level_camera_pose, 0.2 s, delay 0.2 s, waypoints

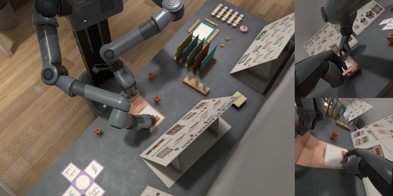R -26 1182 478, -2 100 0, 95 2 30, 0, tips 35 77 95, 30 110 120, 6 40 64, -13 38 60. L -95 1119 622, 14 98 -16, -65 21 73, 14, tips 17 -33 122, 25 -64 124, 6 -62 123, -13 -40 64. Camera 1195, 0 88 47, 100 0 0
R493796370498600500595502530000t500500500i500500500m500500500r500500500 L476780405514598484435521573014t500500500i500500500m500500500r500500500

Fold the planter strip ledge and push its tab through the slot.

R493799369493600498595507530000i499492503 L476780405513598485435520573020t500504502i500499501m500496502r500500502
